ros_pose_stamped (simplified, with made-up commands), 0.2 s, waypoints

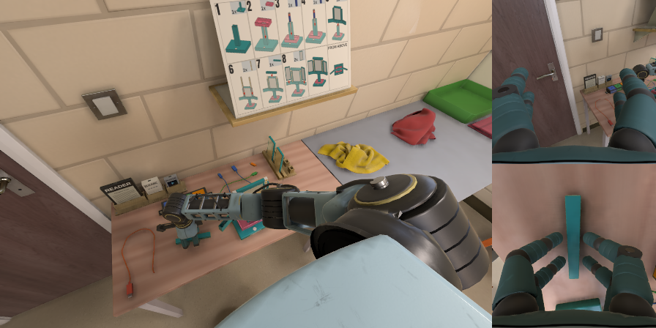R 457 -71 27, 0 0 -100, 90 -44 0, 24, tips 19 -21 130, 19 19 130, -19 20 130, -19 -20 130. L 336 426 477, 84 -54 -7, -54 -83 -16, 112, tips 19 66 131, 19 -66 131, -19 -66 131, -19 66 131. Base. Head -39 50. Camera 112 -47 776, 50 -41 -76, -63 -78 0
right_pose: {position: {x: 0.4568, y: -0.0710, z: 0.0271}, orientation: {x: 0.850, y: 0.527, z: -0.001, w: 0.001}}
right_gripper: {position: 0.0244}
right_thumb: {thumb_x: 0.0189, thumb_y: -0.0214, thumb_z: 0.1300}
right_index: {index_x: 0.0186, index_y: 0.0193, index_z: 0.1301}
right_middle: {middle_x: -0.0186, middle_y: 0.0197, middle_z: 0.1300}
right_ring: {ring_x: -0.0186, ring_y: -0.0197, ring_z: 0.1299}
left_pose: {position: {x: 0.3364, y: 0.4259, z: 0.4769}, orientation: {x: 0.684, y: -0.260, z: 0.667, w: 0.139}}
left_gripper: {position: 0.1117}
left_thumb: {thumb_x: 0.0186, thumb_y: 0.0661, thumb_z: 0.1310}
left_index: {index_x: 0.0186, index_y: -0.0661, index_z: 0.1310}
left_middle: {middle_x: -0.0186, middle_y: -0.0661, middle_z: 0.1310}
left_ring: {ring_x: -0.0186, ring_y: 0.0662, ring_z: 0.1310}
base: {forward: 0.0000, left: 0.0000, turn_left: 0.000}
head: {pan: -0.682, tilt: 0.866}

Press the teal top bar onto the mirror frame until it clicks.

right_pose: {position: {x: 0.4571, y: -0.0710, z: 0.0175}, orientation: {x: 0.846, y: 0.533, z: -0.001, w: 0.003}}
right_gripper: {position: 0.0239}
right_thumb: {thumb_x: 0.0189, thumb_y: -0.0206, thumb_z: 0.1309}
right_index: {index_x: 0.0186, index_y: 0.0184, index_z: 0.1309}
right_middle: {middle_x: -0.0186, middle_y: 0.0183, middle_z: 0.1308}
right_ring: {ring_x: -0.0186, ring_y: -0.0189, ring_z: 0.1307}
left_pose: {position: {x: 0.3364, y: 0.4257, z: 0.4769}, orientation: {x: 0.684, y: -0.260, z: 0.667, w: 0.138}}
base: {forward: -0.0001, left: -0.0003, turn_left: 0.000}
head: {pan: -0.674, tilt: 0.867}
